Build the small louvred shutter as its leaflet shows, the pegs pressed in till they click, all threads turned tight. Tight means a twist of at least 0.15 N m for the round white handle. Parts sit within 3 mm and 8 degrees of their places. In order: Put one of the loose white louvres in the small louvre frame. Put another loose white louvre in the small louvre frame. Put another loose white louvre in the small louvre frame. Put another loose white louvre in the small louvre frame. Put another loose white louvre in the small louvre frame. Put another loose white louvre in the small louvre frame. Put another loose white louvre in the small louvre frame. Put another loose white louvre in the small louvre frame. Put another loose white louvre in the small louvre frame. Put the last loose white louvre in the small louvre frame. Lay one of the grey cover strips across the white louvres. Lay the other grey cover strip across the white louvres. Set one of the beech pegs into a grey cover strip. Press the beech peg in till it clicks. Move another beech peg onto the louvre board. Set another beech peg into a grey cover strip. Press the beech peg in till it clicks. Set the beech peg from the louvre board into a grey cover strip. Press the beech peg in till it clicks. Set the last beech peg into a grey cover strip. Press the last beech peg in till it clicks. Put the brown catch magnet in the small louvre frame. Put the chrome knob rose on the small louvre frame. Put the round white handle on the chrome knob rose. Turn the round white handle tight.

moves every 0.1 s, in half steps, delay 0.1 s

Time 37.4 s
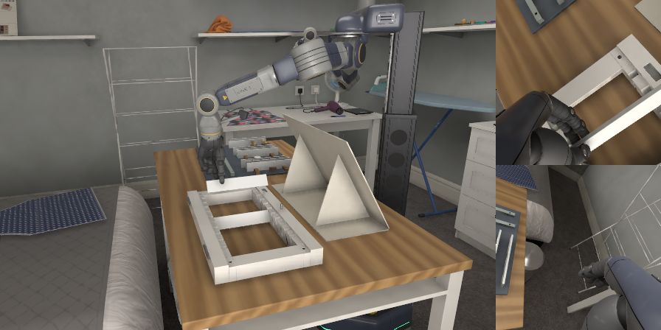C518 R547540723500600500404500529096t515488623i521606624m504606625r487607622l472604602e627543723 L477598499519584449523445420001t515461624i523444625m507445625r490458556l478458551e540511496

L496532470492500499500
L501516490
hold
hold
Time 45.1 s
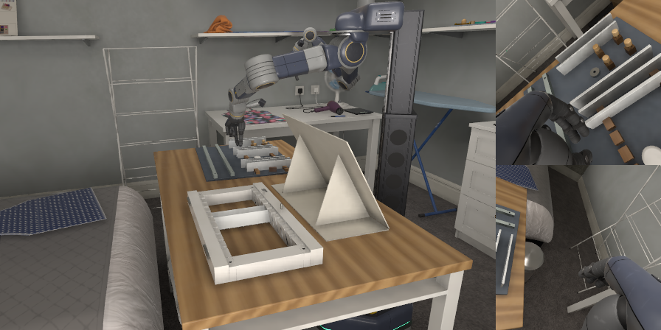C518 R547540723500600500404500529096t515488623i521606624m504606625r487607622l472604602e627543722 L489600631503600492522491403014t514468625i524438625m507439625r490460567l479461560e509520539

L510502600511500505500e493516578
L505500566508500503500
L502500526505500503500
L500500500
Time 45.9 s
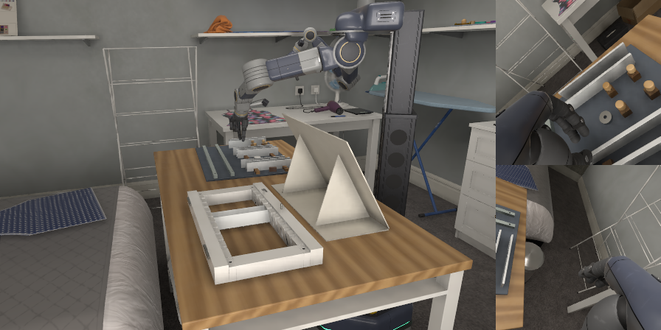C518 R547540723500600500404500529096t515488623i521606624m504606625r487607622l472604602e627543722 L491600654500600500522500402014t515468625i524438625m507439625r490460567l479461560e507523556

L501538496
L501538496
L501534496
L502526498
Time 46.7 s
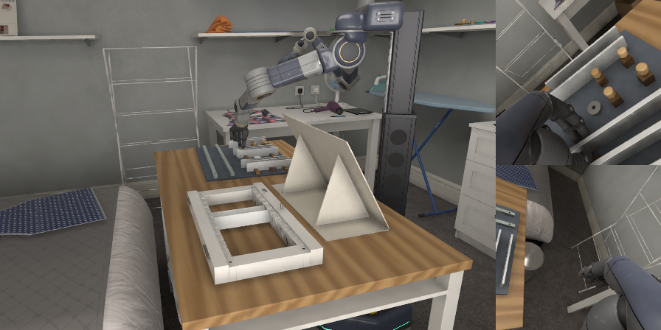C518 R547540723500600500404500529096t515488623i521606624m504606625r487607622l472604602e627543722 L491612654500600500522500402014t515468625i524438625m507439625r490460567l479461560e509530558

hold
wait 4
Lt500494500i500505500m500505500
hold
Lt500494500i500505500m500506500
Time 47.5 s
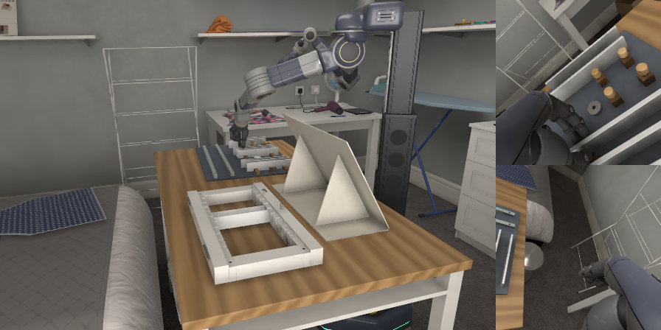C518 R547540723500600500404500529096t515488623i521606624m504606625r487607622l472604602e627543722 L491612654500600500522500402009t515465625i524441626m507441626r490460567l479461560e509530558

Lt500494500i500505500m500506500
Lt500499500i500506500m500501500
Lt501495499i500501500m499502499
Lt501490497i499502499m499504498r500500498l500500499
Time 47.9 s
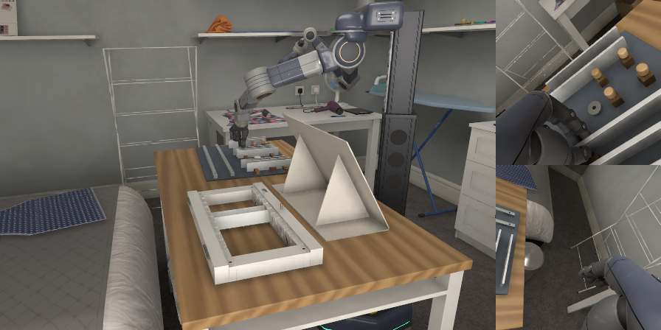C518 R547540723500600500404500529096t515488623i521606624m504606625r487607622l472604602e627543722 L491611654500600500522500402003t514463626i524445626m507445626r490460567l479461560e509530558

Lt501486495i499504497m499506497r500500497l500500497
L501500496t501485495i498506497m500507497
Lr500500497l501500497
L502482498r500500497
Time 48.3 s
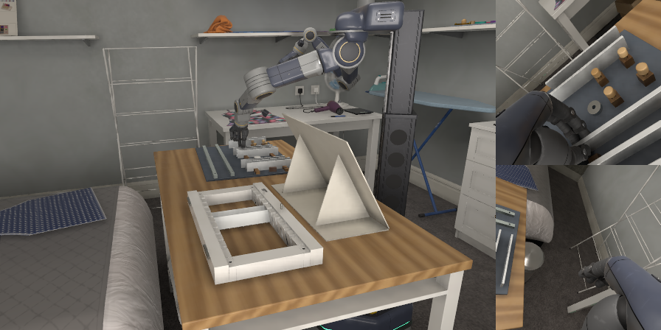C518 R547541723500600500404500529096t515488623i521606624m504606625r487607622l472604602e627543722 L491612654500600500522500402001t515461625i524444625m507445626r491460564l479461557e509530558

L502452498r500500497l501499498
L500424486r500500497l500500498e488454475
L497410464498500498500e488438459
L494428432493498497500r500500497l500500498
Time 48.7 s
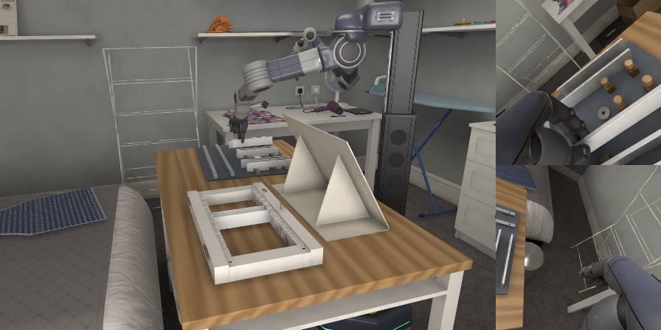C518 R547541723500600500404500529096t515488623i521606624m504606625r487607622l472604602e627543722 L491600652500600500522500402001t515461625i523444625m507445626r491460560l479460554e508525555

L491466398489498495500
L488492376485498494500e516486417
L487500370485500494500r499499499l500499499e522482416
L487502370485500494500e528482417
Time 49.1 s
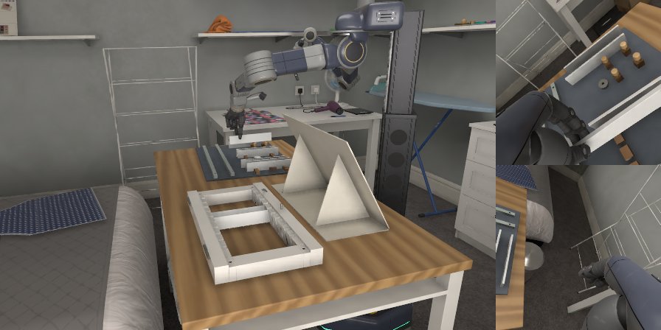C518 R547540723500600500404500529096t515488623i521606624m504606625r487607622l472604602e627543722 L488593626503599490523489403001t515461625i523444625m507445626r490460558l479460552e510515534

L487502370485498494500e533488422
L488500372485498494500r500499499l500499499e538490426
L488500372485500494500e537488436
L486500373485498494500e538484442
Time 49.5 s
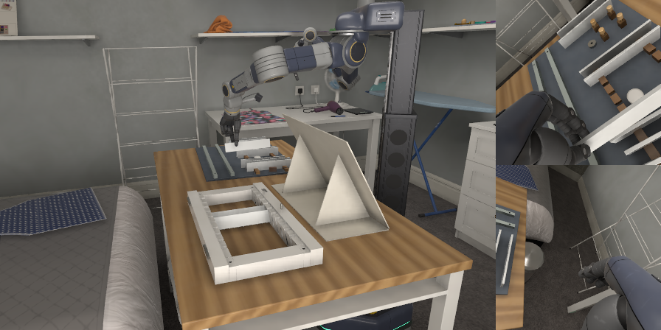C518 R547540723500600500404500529096t515488623i521606624m504606625r487607622l472604602e627543722 L485593601507598481524480405001t515461625i523444625m507445626r490459557l478459551e516513520

L486502373485498494500t501487496r500498499e539490448
L488502372485498496500e538490454
L488500374485498496500e538490458
L488498374485498494500e535488465
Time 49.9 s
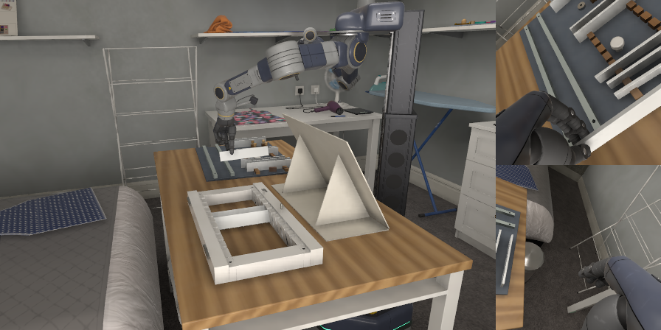C518 R547541723500600500404500529096t515488623i521606624m504606625r487607622l472604602e627543722 L481593572510595470525469408001t515461625i523444625m507445626r490457556l478458551e525510508

L486500375485500494500e529488474
L486502375487500496500e529494476
L486502375487498496500e523494480
L488500374485498494500e520498485
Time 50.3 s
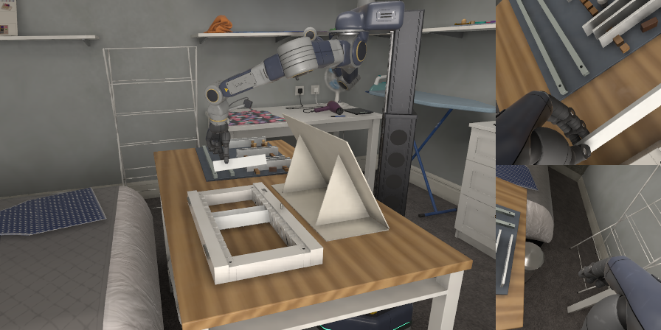C518 R547540723500600500404500529096t515488623i521606624m504606625r487607622l472604602e627543722 L478593543514591461524459412001t515461625i523444625m507445626r490457556l478458551e533508500

L488498374485498494500e515496490
L486508377485498496500e507504495
L487524383485498496500e498514502
L493534406487498496500e491524507
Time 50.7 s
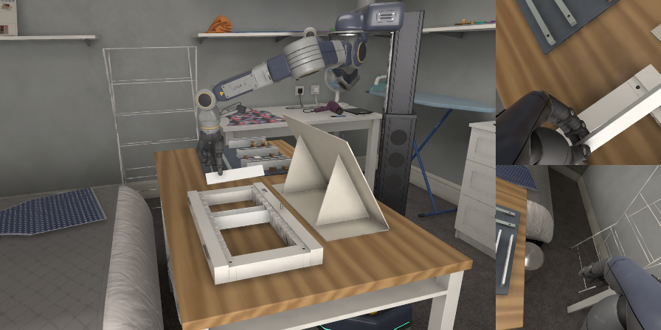C518 R547541723500600500404500529096t515488623i521606624m504606625r487607622l472604602e627543723 L475595515518586452524449417001t515461625i523444625m507445626r490457556l478458551e537508497

L495540438490500497500e486522512
L497532468492502499500e489522510
L500514488496500501500e495510505
hold
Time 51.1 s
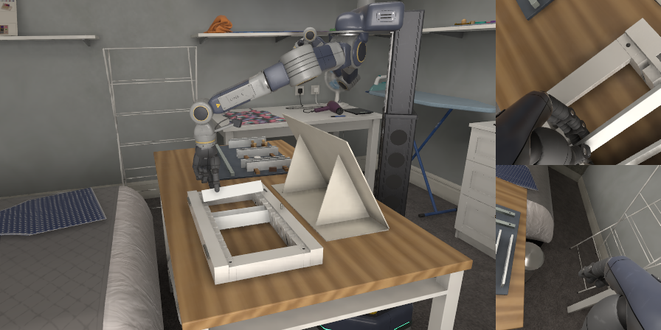C518 R546541722500600500404500529096t515488623i521606624m504606625r487607622l472604602e627543722 L473602503520582446522443421001t515461625i523444625m507445626r490457556l478458551e535513499

hold
L502498502
hold
hold
L501498504
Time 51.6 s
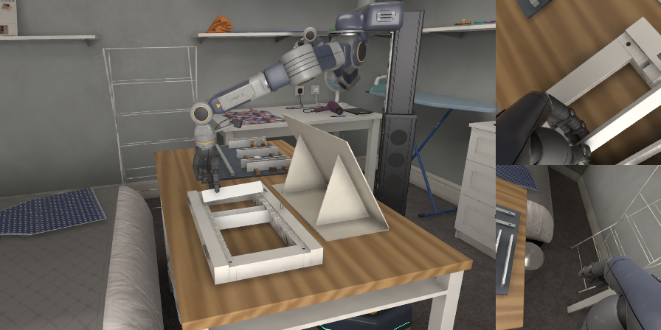C518 R547540723500600500404500529096t515488623i521606624m504606625r487607622l472604602e627543722 L473602503520582446523443421001t515461625i523444625m507445626r490457556l478458551e535513499

hold
hold
hold
L504500497502504500500
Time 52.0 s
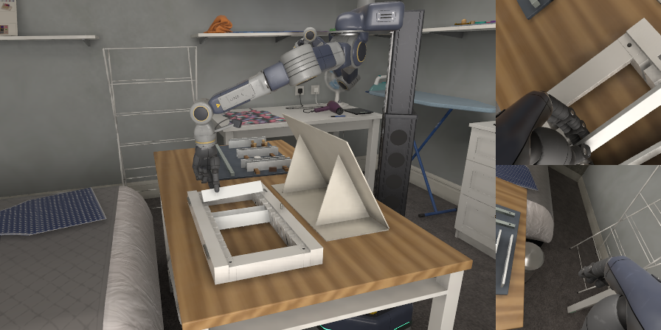C518 R547540723500600500404500529096t515488623i521606624m504606625r487607622l472604602e627543722 L473602503520582446523443421001t515461625i523444625m507445626r490457556l478458551e535513499

L503504495504508499500
L505506493
L503508493
L501506494t500487495i500505498m499507496
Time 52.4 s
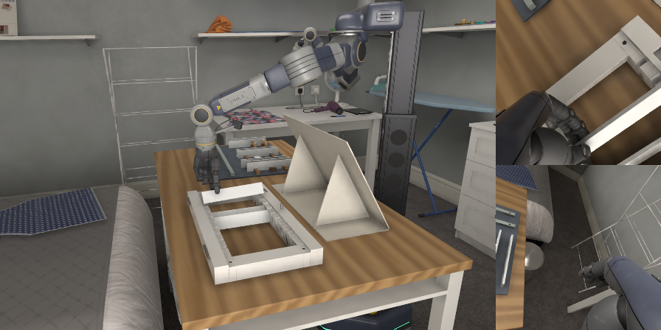C518 R547540723500600500404500529096t515488623i521606624m504606625r487607622l472604602e627543722 L474603502518583447520444419001t515461625i523444625m507445626r490457556l478458551e535514499

L499504494
L501504494
L504506497498502502500
L504506497499504504500
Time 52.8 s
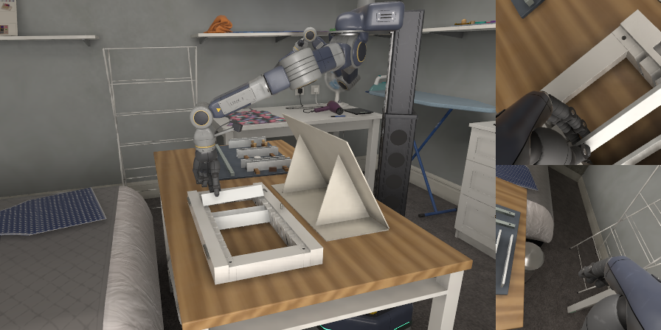C518 R547540723500600500404500529096t515488623i521606624m504606625r487607622l472604602e627543722 L473605501518583447520444420001t515461625i524444625m507445625r490457556l478458551e535516499

L504506497
L504506497498500502500
L504506497
L505510493500500502500
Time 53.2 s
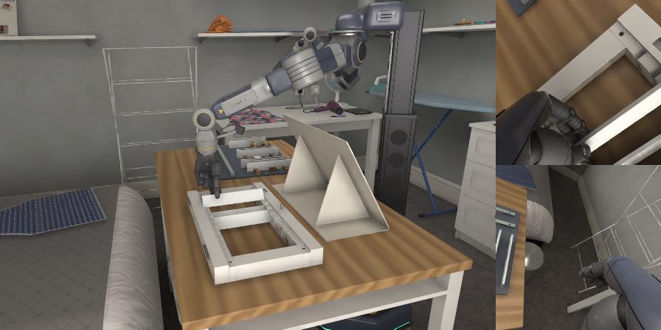C518 R547540723500600500404500529096t515488623i521606624m504606625r487607622l472604602e627543722 L474606501516582446520443420001t515461625i524444625m507445625r490457556l478458551e536516499

L505514489
L505508493
hold
L502498500
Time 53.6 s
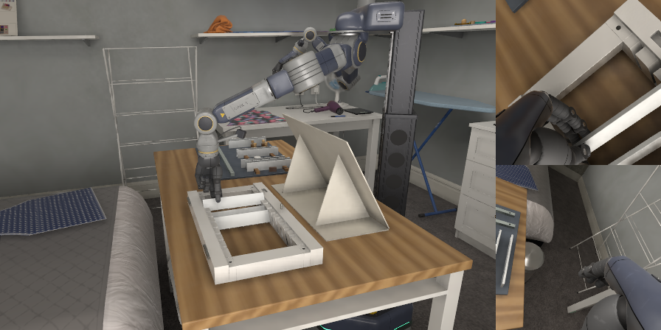C518 R547540723500600500404500529096t515488623i521606624m504606625r487607622l472604602e627543722 L474609499515583446520444420001t515461625i524444625m507445625r490457556l478458551e537518498

hold
L502500500
L503504493502500500500
L505510489504498499500
L504516487
L506518485502500500500
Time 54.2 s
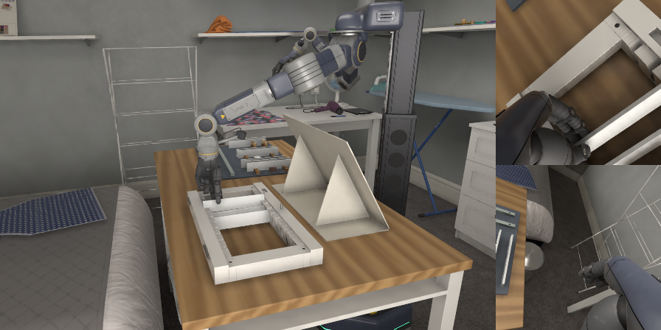C518 R547540723500600500404500529096t515488623i521606624m504606625r487607622l472604602e627543722 L475610498516584447521445419001t515461625i524444625m507445625r490457556l478458551e537519498

L505514489
L505510491
L503506495
hold
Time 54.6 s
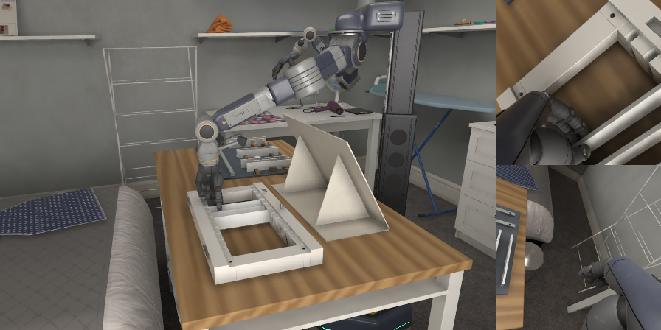C518 R547540723500600500404500529096t515488623i521606624m504606625r487607622l472604602e627543722 L475614495516584448520446419001t515461625i524444625m507445625r490457556l478458551e538522499

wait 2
Lt500494498i499503499m499504499
Lt500499500i500500501m500501500
Lt500501500i500498500m500499500
Lt500502500i500497500m500497500
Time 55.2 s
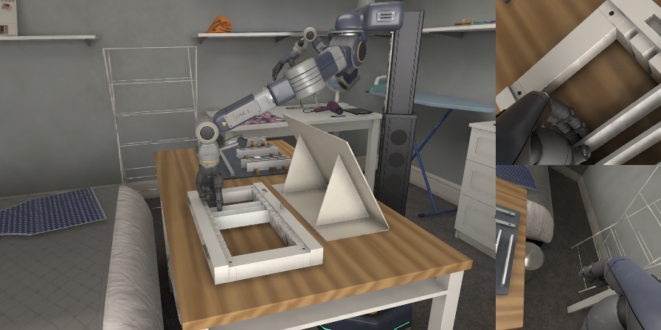C518 R547540723500600500404500529096t515488623i521606624m504606625r487607622l472604602e627543722 L475614495516584448521446419003t515462625i524443626m506444626r490457556l478458551e538522499

Lt500503499i500495499m500496499
Lt500506500m500495500r500501502l500501501
Lt500505500i500498500m500497500r500503503l500501503
Lt500503500r500502506l500501503
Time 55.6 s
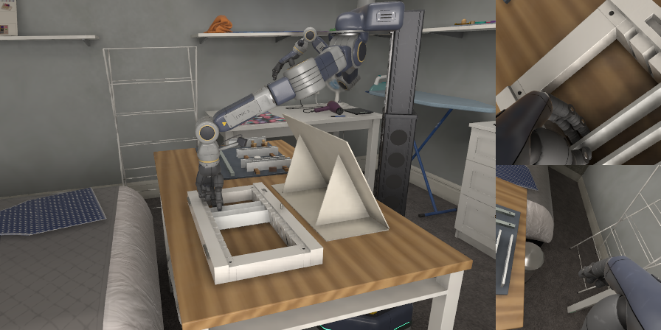C518 R547540723500600500404500529096t515488623i521606624m504606625r487607622l472604602e627543722 L475614495516584448521446419011t515465625i524439625m507440625r490457556l478458551e538522499

L499484508r500501504l501501506
L495458523i499500500e493466497
L495428537502500502500t500499500r500500502l501501504
L501406546508500503500r500500502l500500502
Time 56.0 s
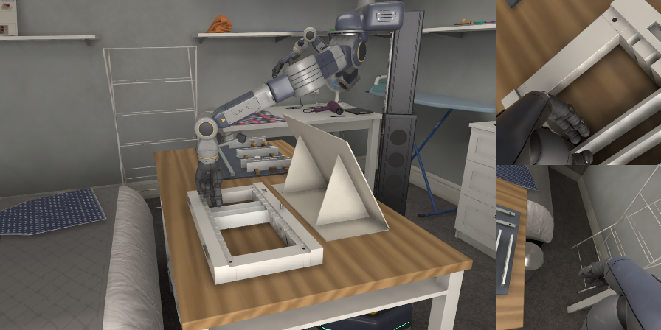C518 R546540722500600500404500529096t515488623i521606624m504606625r487607622l472604602e627543722 L475610497516584448521446419014t515468625i524438625m507439626r490460562l479460557e537519498

L508420570513500504500r500500502l500500501
L515460603515500504500r500500502l500500501e509474493
L520492624514500502500r500500502e494490503
L521502630514502502500e487500508
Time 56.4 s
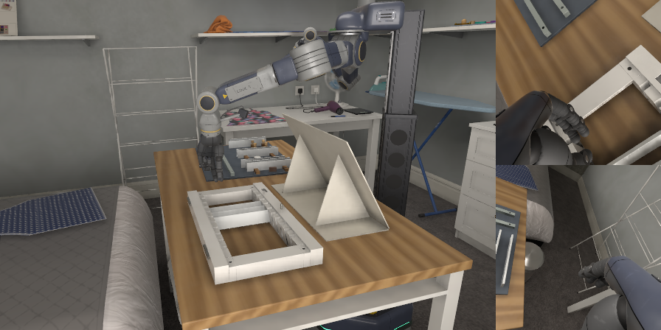C518 R547540723500600500404500529096t515488623i521606624m504606625r487607622l472604602e627543722 L476595514513588455522453414014t515467625i523438625m507439626r490460564l479460559e540510495

L519504633515502504500e482510513
L521504630515500504500e478508515
L521504630515500504500e469510523
L521504630513500504500e466514527
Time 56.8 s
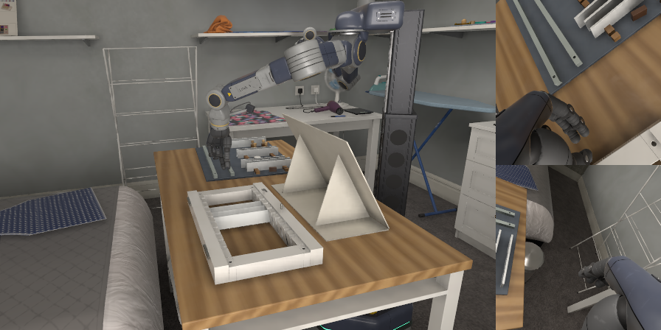C518 R546540723500600500404500529096t515488623i521606624m504606625r487607622l472604602e627543722 L480596544510593464522463410014t515467625i523438625m507439626r490460565l479461560e537510498

L521504630513500504500e460516534
L521504630515500504500e459516538
L521504628515502504500e456516545
L521504628515502506500e455516551
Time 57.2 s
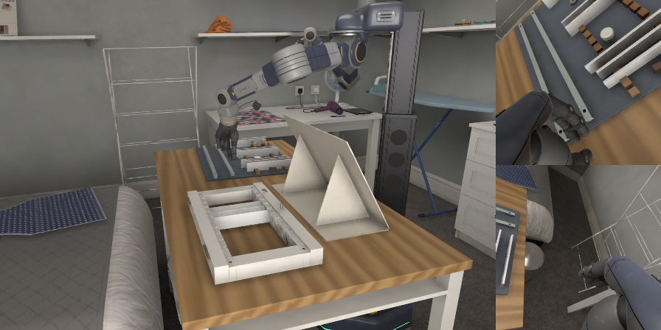C518 R547540723500600500404500529096t515488623i521606624m504606625r487607622l472604602e627543722 L484597573508596474523473407014t515467625i523438625m507439626r490460565l479461560e528513505

L521504628515500504500e454520559
L521504628515500504500e455518565
L521504628515500506500e456518573
L521504628515500506500e461524578
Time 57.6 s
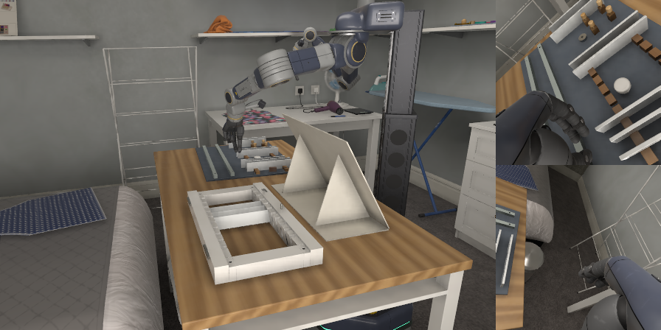C518 R547540723500600500404500529096t515488623i521606624m504606625r487607622l472604602e627543722 L489598603505599484523483404014t515467625i523438625m507439626r490460565l479461560e518516518

L519504629515502504500e464524586
L521504628515502504500e469524593
L519504618513500504500e478522586
L517502601511500505500e487522577
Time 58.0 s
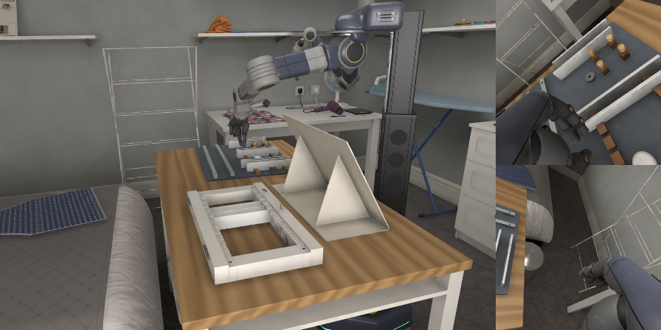C518 R547540723500600500404500529096t515488623i521606624m504606625r487607622l472604602e627543722 L493600632502600494522494403014t515467625i523438625m507439626r490460565l479461560e510521537

L510500567509500505500e493514551
L504500528
hold
hold
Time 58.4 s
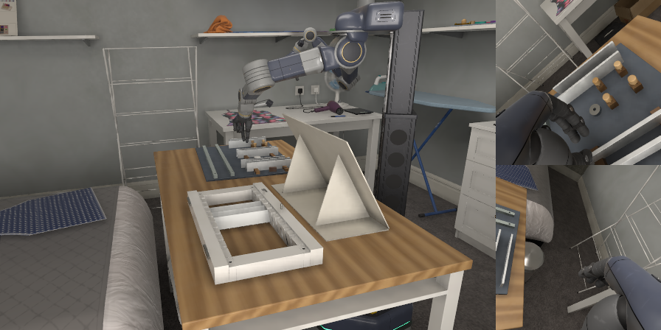C518 R547541723500600500404500529096t515488623i521606624m504606625r487607622l472604602e627543722 L495600649500600500522500402014t515467625i523438625m507439626r490460565l479461560e508524549

hold
hold
hold
L501500496
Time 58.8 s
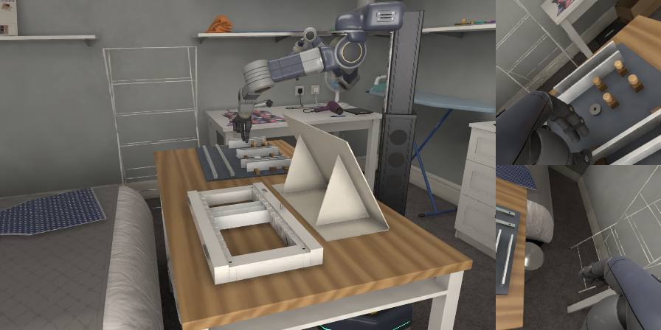C518 R547540723500600500404500529096t515488623i521606624m504606625r487607622l472604602e627543722 L495600648500600500522500402014t515467625i523438625m507439626r490460565l479461560e508524549

L503500493
hold
hold
hold
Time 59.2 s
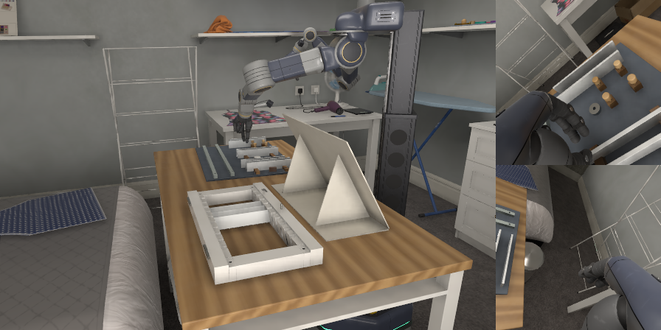C518 R547540723500600500404500529096t515488623i521606624m504606625r487607622l472604602e627543722 L495600648500600500522500402014t515467625i523438625m507439626r490460565l479461560e508524548

L500516498
L500534500
L500540500
L500538498
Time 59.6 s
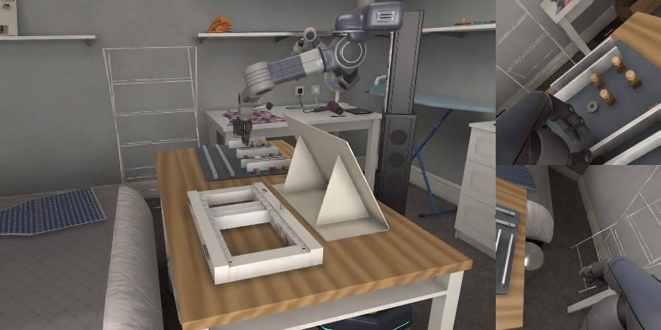C518 R547540723500600500404500529096t515488623i521606624m504606625r487607622l472604602e627543722 L495604648500600500522500402014t515467625i523438625m507439626r490460565l479461560e509526549

L502530498e503514510
L502520498
L502510498
hold
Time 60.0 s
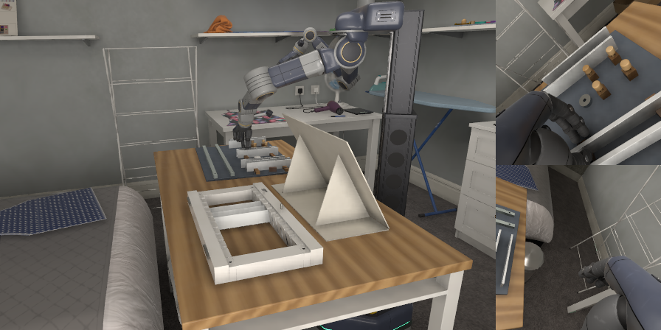C518 R547540723500600500404500529096t515488623i521606624m504606625r487607622l472604602e627543722 L495611648500600500522500402014t515467625i523438625m507439626r490460565l479461560e510530551

hold
L501498496t500495500i500504500m500505500
Li500505500m500506500
L501498496t500494500i500505500m500506500
